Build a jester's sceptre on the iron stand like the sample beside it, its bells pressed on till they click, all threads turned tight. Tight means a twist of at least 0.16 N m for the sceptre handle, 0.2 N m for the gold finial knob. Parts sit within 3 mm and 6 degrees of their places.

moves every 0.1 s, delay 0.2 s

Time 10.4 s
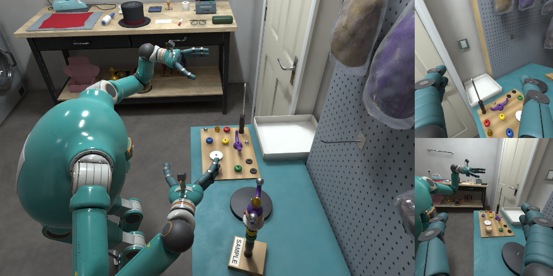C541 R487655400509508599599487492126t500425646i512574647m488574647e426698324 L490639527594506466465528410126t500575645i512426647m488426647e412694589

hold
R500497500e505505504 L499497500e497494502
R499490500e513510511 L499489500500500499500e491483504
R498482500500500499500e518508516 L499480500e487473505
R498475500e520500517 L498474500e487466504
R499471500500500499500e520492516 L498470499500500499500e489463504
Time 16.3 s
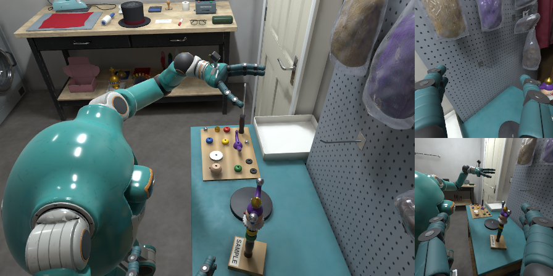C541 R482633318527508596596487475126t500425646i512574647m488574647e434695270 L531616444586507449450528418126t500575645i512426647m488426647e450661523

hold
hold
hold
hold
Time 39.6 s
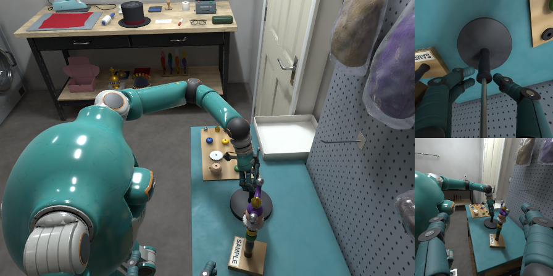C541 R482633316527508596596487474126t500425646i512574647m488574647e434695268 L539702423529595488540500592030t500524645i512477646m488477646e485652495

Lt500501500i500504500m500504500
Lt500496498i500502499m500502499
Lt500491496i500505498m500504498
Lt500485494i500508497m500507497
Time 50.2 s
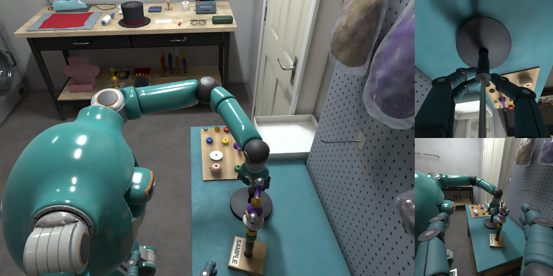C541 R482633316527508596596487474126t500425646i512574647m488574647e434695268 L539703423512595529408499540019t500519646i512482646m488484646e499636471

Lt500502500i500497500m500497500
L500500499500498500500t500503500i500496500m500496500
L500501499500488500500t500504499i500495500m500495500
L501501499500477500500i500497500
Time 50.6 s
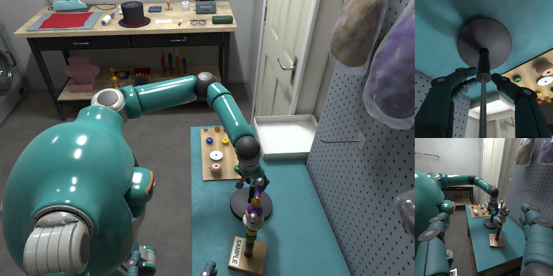C541 R482633316527508596596487474126t500425646i512574647m488574647e434695268 L539702422519595524423500563024t500522646i512480646m488481646e497634476

L501500499500462500500m500497500
L502500499500451500500
L502500499500447499500
L502500499500446499500
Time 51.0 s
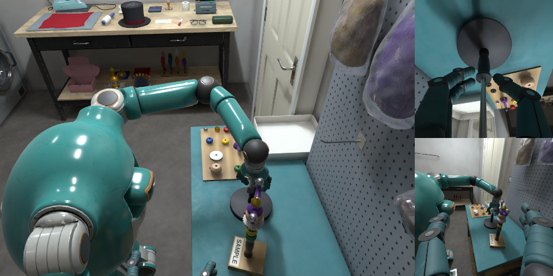C541 R482633316527508596596487474126t500425646i512574647m488574647e434695268 L539702422507595530403500524032t500526645i512477646m488477647e498636471

L502500500500446500500t500499500
L503500501500446500500
L503500501501447500500
L502500502501446500500
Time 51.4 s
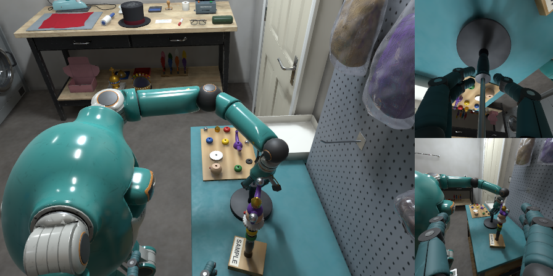C541 R482633316527508596596487474126t500425646i512574647m488574647e434695268 L539703422483595526416500446032t500525645i512477646m488476647e500639464

L501500502500446500500
L501500503500446499500
L501500503500447499500e493500525
L500500503500446500500
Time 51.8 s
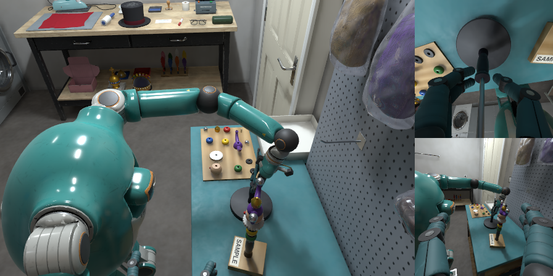C541 R482633316527508596596487474126t500425646i512574647m488574647e434695268 L540702422469595506481500402031t500525645i512477646m488476647e500642465

L500500503500446500500
L499501502500446500500
L499499502500445500500
L498500502500446501500
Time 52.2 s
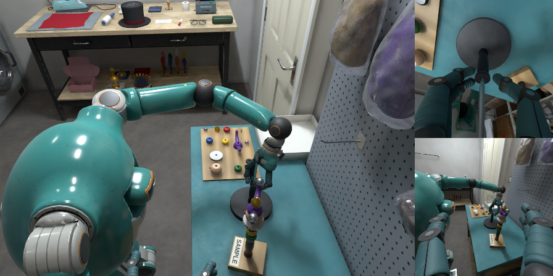C541 R482633316527508596596487474126t500425646i512574647m488574647e434695268 L540703423475595482558499419031t500525645i512477646m488476647e496643477

L498500502500446501500
L498500501500447500500
L498500501500448500500
L498500500500450500500
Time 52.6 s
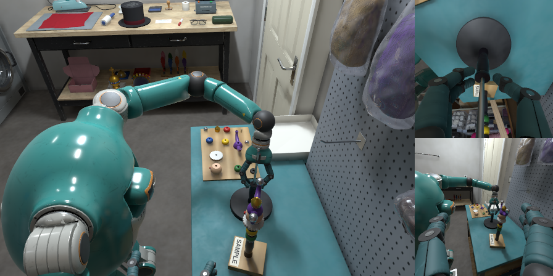C541 R482633316527508596596487474126t500425646i512574647m488574647e434695268 L540702423496595469599500486031t500525645i512477646m488476647e489642492

L498500499500452500500
L498500499500452501500e499490502
L498500499500453501500
L498500499500453500500e505504493
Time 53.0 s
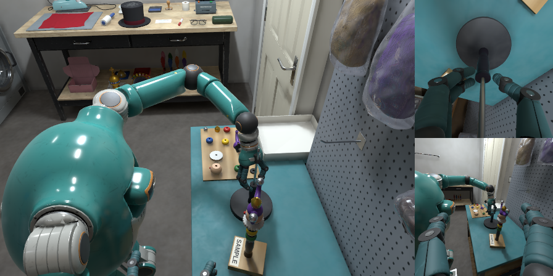C541 R482633316527508596596487474126t500425646i512574647m488574647e434695268 L539703423518595475583499556031t500525645i512477646m488476647e485638498

L499499498500458500500t500495500i500505500m500505500
L499500499500468500500
L499501500500481500500t500495500m500505500
Lt500499500m500502500
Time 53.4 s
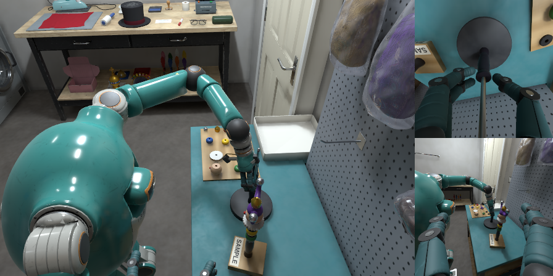C541 R482633316527508596596487474126t500425646i512574647m488574647e434695268 L539702423529595490533500595027t500523645i512478647m488478647e487638495

Lt500496499i500503499m500502499
Lt500493497i500505498m500504498
Lt500495498i500504499m500503499
L500500500500504500500t500494498i500505499m500504499
L500499500500512500500t500493497i500506498m500505498
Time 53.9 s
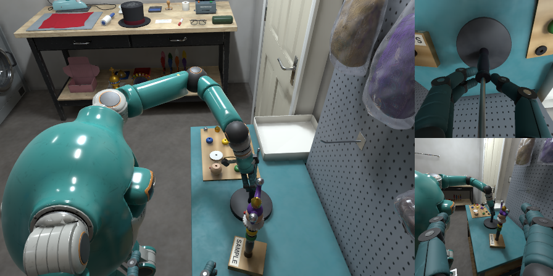C541 R482633316527508596596487474126t500425646i512574647m488574647e434695268 L539703423530595493522500598021t500520645i512481646m488482646e488638494

L501500500500525500500
L502500501499539501500t500491497i500507498m500506498
L502499501499546500500
L502499501500547500500t500490497
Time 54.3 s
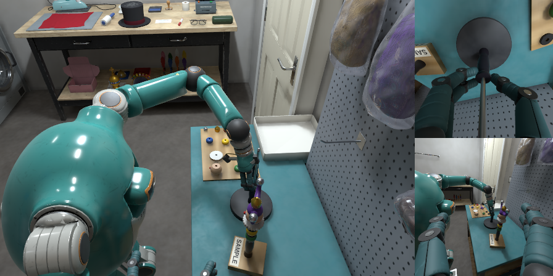C541 R482633316527508596596487474126t500425646i512574647m488574647e434695268 L539703423527595486548500588020t500520645i512482646m488483646e486639496

L502499501500548500500
L502499500500550500500i500508497m500507498
L502500500500550499500
L503500499500552499500t500489497i500510497m500508498
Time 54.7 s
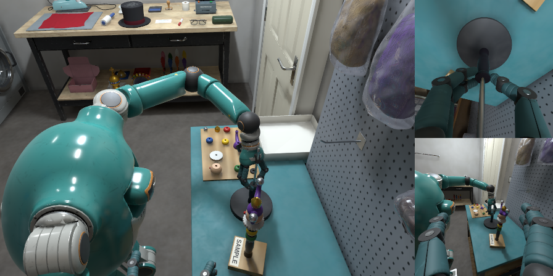C541 R482633316527508596596487474126t500425646i512574647m488574647e434695268 L539703423511595471593501536020t500519645i512481646m488482646e485640498

L503499499500553500500t500489496m500509497
L502499499500554500500
L502500498500555500500i500510496
L502500498500555499500
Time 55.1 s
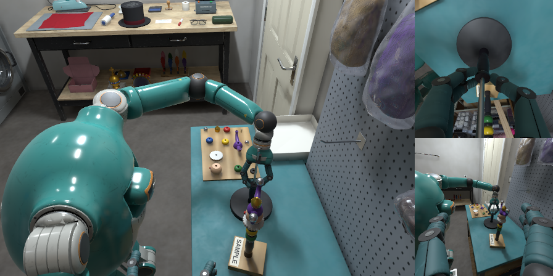C541 R482633316527508596596487474126t500425646i512574647m488574647e434695268 L540703423487595472592500461019t500518645i512481646m488482646e490644490

L501499498499555499500
L501499498500554500500
L501499498500553500500
L501499498500543500500
